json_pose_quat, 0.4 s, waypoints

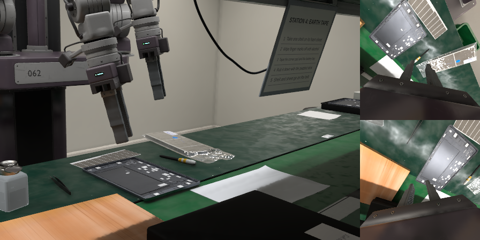R 508 -99 130, 20 18 -96, -67 75 0, 35. L 378 113 181, 16 14 -98, -66 75 0, 35. Camera 1165 -596 332, -69 69 -20, 70 71 3
{"right": {"position": [0.508, -0.099, 0.130], "rotation": [0.125, -0.353, 0.926, 0.047], "gripper": 0.035}, "left": {"position": [0.378, 0.113, 0.181], "rotation": [0.100, -0.351, 0.930, 0.039], "gripper": 0.035}}

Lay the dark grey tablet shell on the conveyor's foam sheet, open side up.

{"right": {"position": [0.528, -0.076, 0.107], "rotation": [0.168, -0.475, 0.859, 0.093], "gripper": 0.017}, "left": {"position": [0.360, 0.070, 0.141], "rotation": [0.127, -0.478, 0.866, 0.070], "gripper": 0.017}}
